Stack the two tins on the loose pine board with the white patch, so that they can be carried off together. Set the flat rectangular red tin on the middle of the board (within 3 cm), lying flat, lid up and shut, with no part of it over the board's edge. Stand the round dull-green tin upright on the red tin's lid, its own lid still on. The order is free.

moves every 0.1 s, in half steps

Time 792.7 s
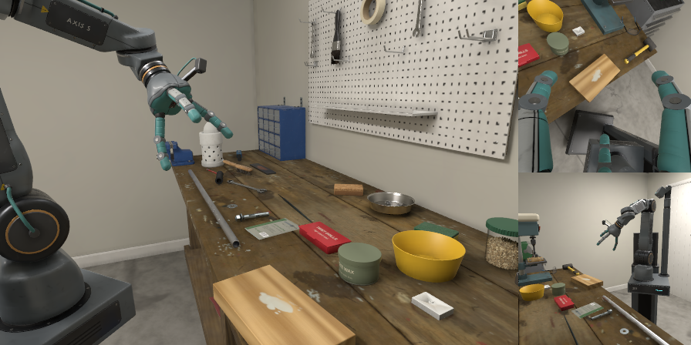C514 R472526407552573456435502424142t500418647i571541647m429541647e382463383

hold
R508504505503498501500
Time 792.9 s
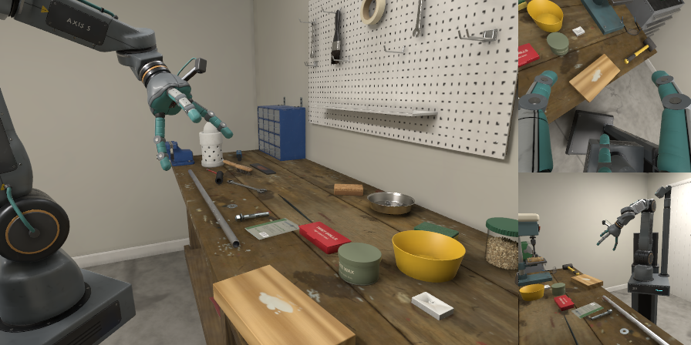C514 R472526407552573456435502424142t500418647i571541647m429541647e382463383

R517514513504498505500
R532526524507494508500
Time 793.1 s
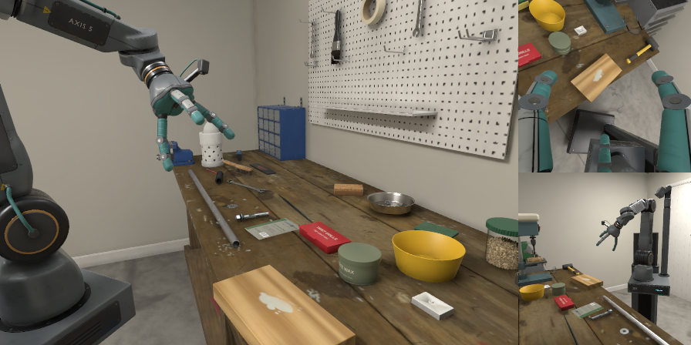C514 R473527408552574458435502424142t500418647i571541647m429541647e383463384

R547536534510492511500
R559546544517490513500
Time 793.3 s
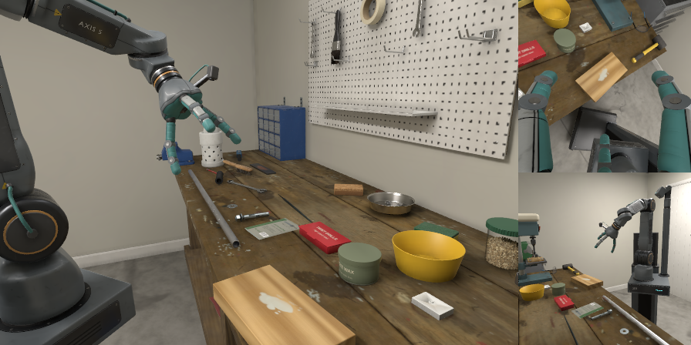C514 R477531411550578461437502422142t500418647i571541647m429541647e386462387

R571556553523490515500t500501500i499500500m501500500
R580564560525490516500t500511500i491495500m509495500
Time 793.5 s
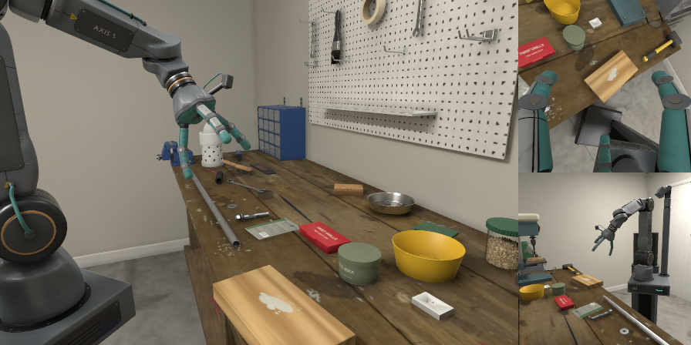C514 R483536416547582468439504421142t500419647i570541647m430541647e391462392

R585568562528490513500t500509503i489493504m511493504
R587570564530492512500t500503500i497498500m503498500
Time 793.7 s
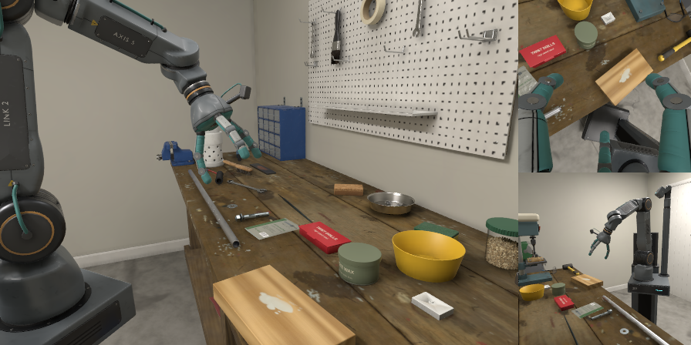C514 R491542422544586476441508420130t500427648i563536649m437536649e398462396

R587572564533494509500t500500499i499499499m501499499
R588572566533496507500i501501498m499501498
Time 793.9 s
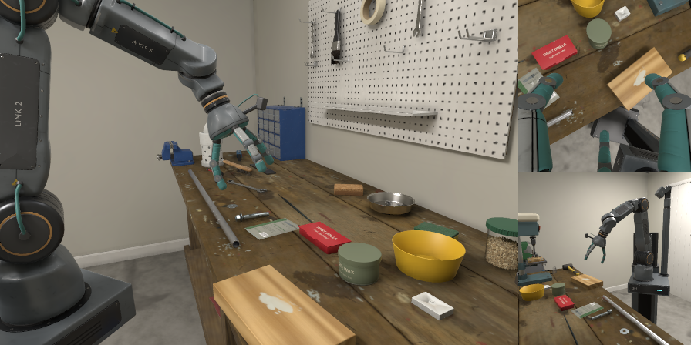C514 R498548428542590485442514420130t500426647i563536648m437536648e406463400

R588572566534498505500t500502499i499500499m501500499
R586572566535500502500t500504501i495497501m505497501
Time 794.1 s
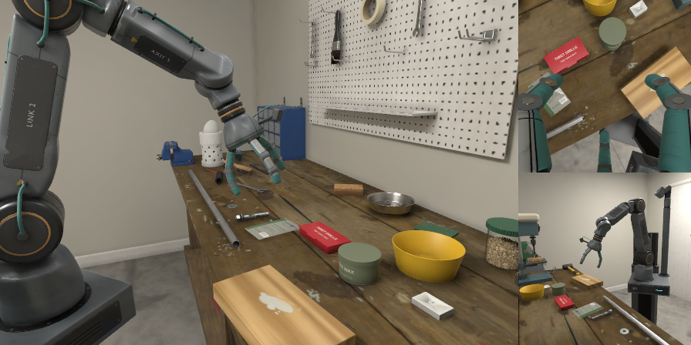C514 R506555433540591494442520421129t500427647i562536647m438536647e414465404

R586572564534504500500t500518502i477487502m523487502
R586572564533506498500t500501500i500500499m500500499
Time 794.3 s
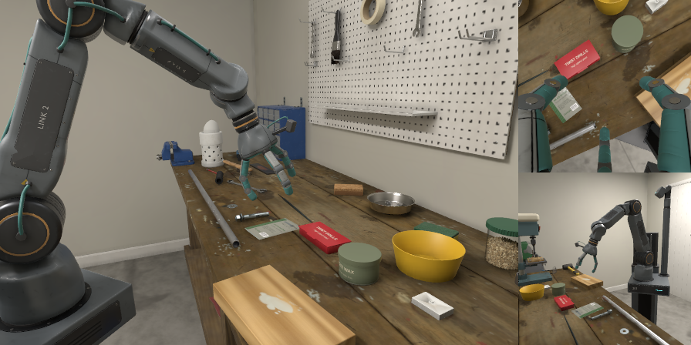C514 R513561439540591502441528425105t500437648i551530649m449530649e423468407

R586572564532508495500t500509500i490494500m510494500
R584572565531510493500t500492498i511507498m489507498
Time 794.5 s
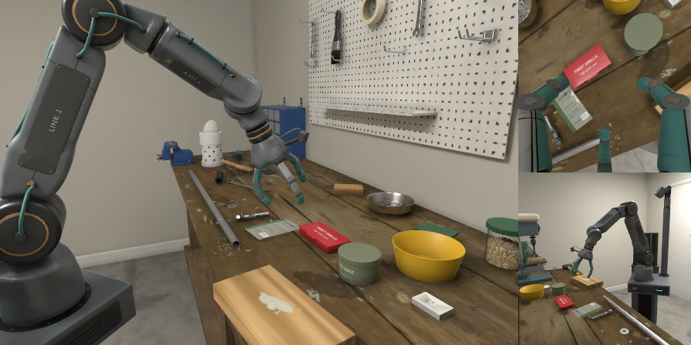C514 R521567445542590510439535429107t500436648i552530648m448530648e431471410

R579570563531512491500
R572562557528514490500
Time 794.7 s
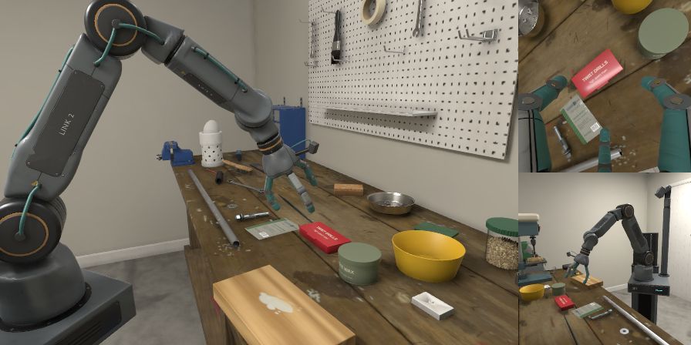C514 R528573450544588516438543435121t500431647i559534647m441534647e438475413

R561554550524512489500i504502499m496502499
R547542540518510491500
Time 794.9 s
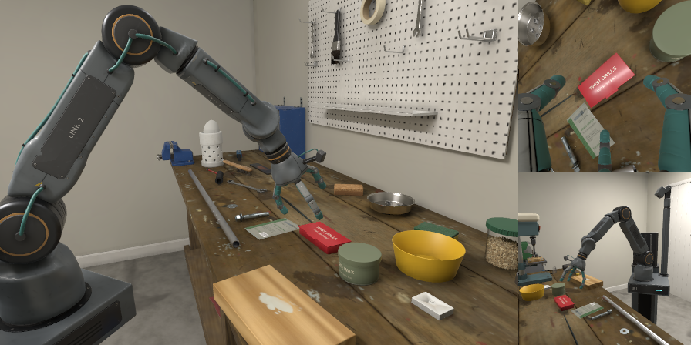C514 R533578454547586520436549440125t500430647i561535647m439535647e443479415

R534530530512508493500
R522518520
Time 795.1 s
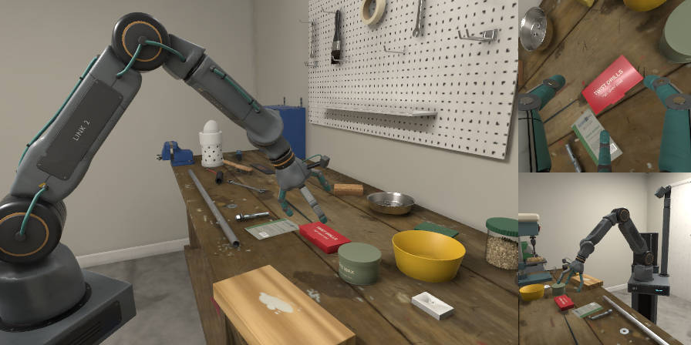C514 R537580457549584521436552443125t500430647i561535647m439535647e447482417

R512508510506504498500
hold
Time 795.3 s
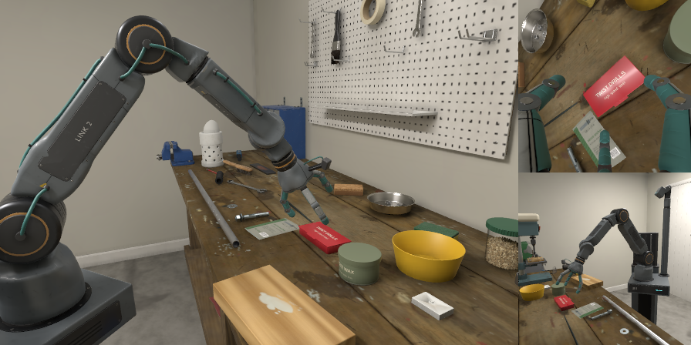C514 R538581458550584522436553445125t500430646i561535647m439535647e448483418

hold
hold
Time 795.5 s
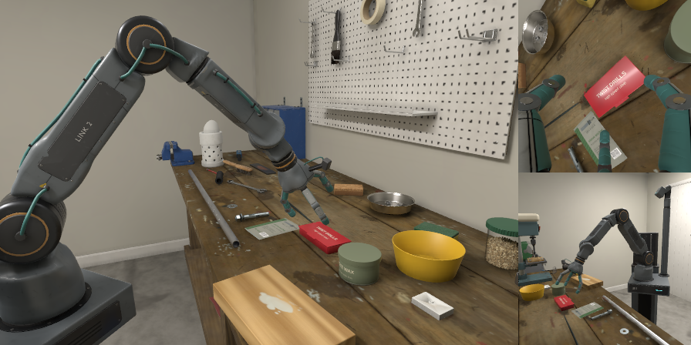C514 R538581458550584522436553445125t500430646i561535647m439535647e448483418

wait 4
R497498499
hold
hold
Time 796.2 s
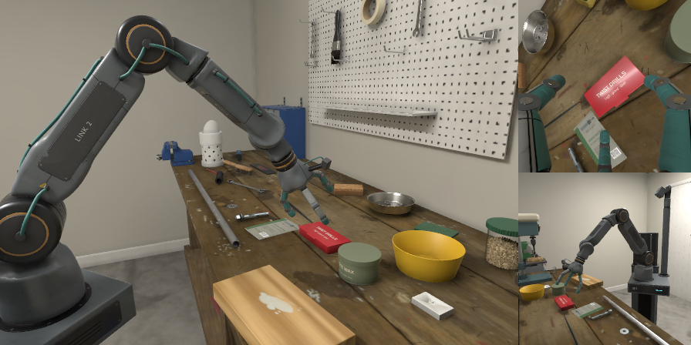C514 R537581457550584522436553445125t500430646i561535647m439535647e448483417

hold
R503504501498504507500
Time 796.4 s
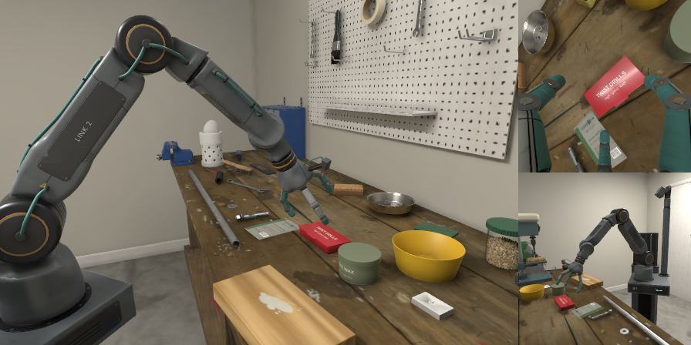C514 R537581457550584522435553445125t500430646i561535647m439535647e448483417

R503512501497508514500
R507522502496512523500
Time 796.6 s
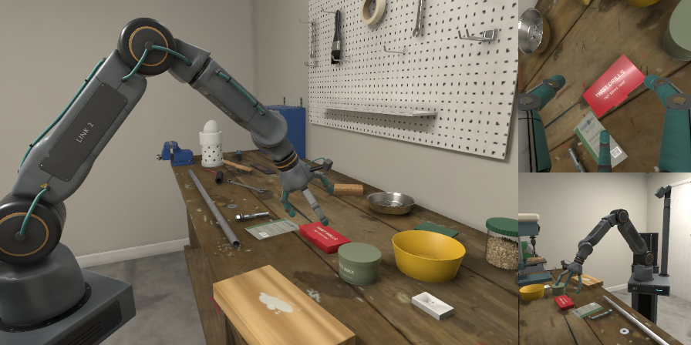C514 R538582458546586520432549446125t500430646i561535647m439535647e449484418

R508530504494516530500
R512536504494518534500
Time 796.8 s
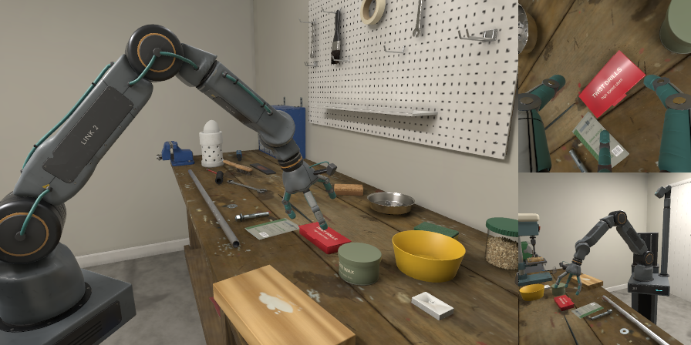C514 R538585458539590517425542449125t500430646i561535647m439535647e452486419

R512538504492520537500
R510538503492520537500
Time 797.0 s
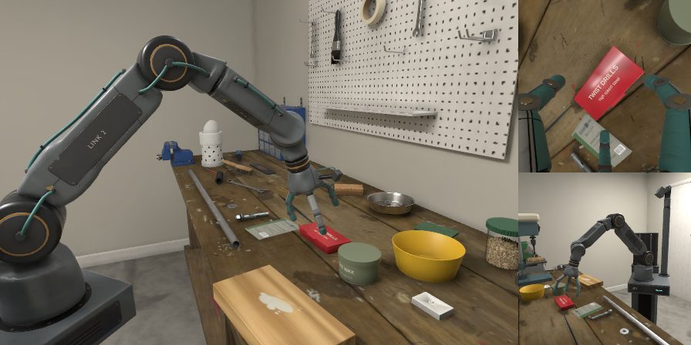C514 R539589458530595513418532453125t500430646i561535647m439535647e456491421

R510538503491520533500
R507540502490516529500
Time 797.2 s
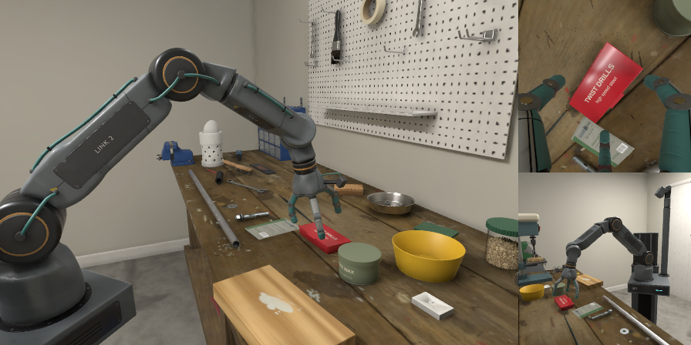C514 R540592458521597509412523457125t500430646i561535647m439535647e461496423

R507542502490514525500t500508500i496497500m504497500
R505544502494510519500i491495500m509495500
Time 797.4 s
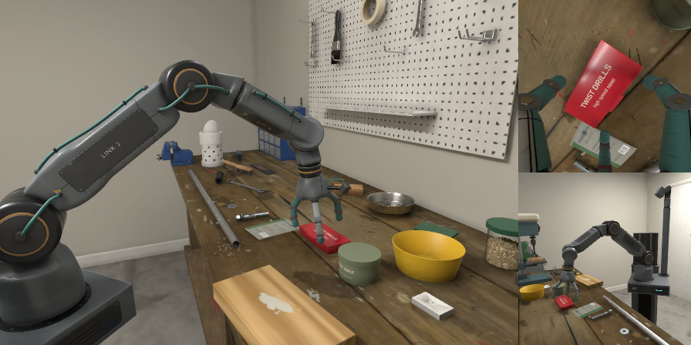C514 R540596458514599505409515460120t500434647i559534647m441534647e465502425

R503544503497506514500t500506500
R503538501496502508500t500501500i496498500m504498500
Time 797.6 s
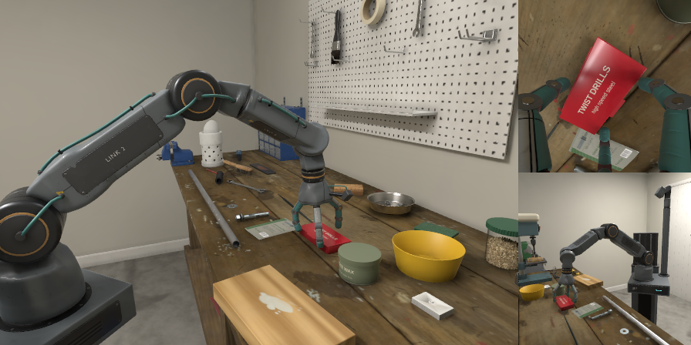C514 R541600459510599504408511462109t500437647i553531647m447531647e468506426

R502530499498500505500i498499500m502499500
Rt500501500
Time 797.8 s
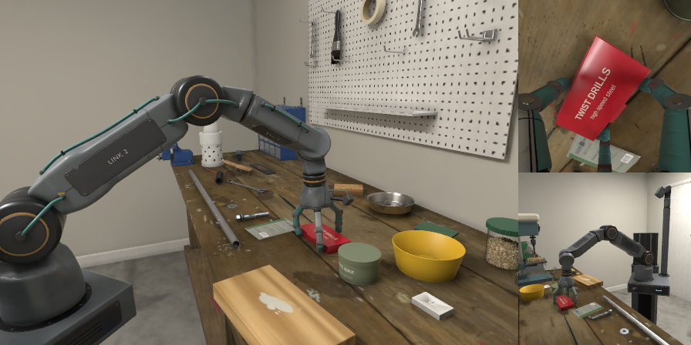C514 R541603459508600503408509461108t500437647i553531647m447531647e470509427

R500506500t500503500
Rt500502500i497498500m503498500
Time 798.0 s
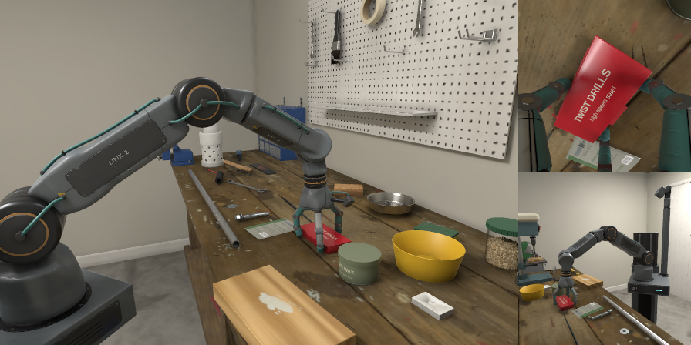C514 R541603458508600504408509461106t500438647i552530647m448530647e470510427

Rt500506500i491495500m509495500
Rt500504500i496498500m504498500
